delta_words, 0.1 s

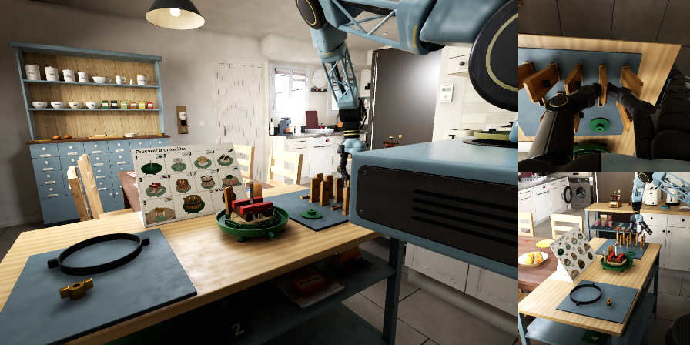R 371 249 1034, 3 100 -4, 53 -5 -85, 3, tips 0 -14 175, 30 117 164, 0 13 177, -30 122 160. Camera 360, 0 19 98, 100 2 0

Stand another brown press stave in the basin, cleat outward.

R left 2 up 14 near 1 close 3t500527485i500495504m500457472r500492507
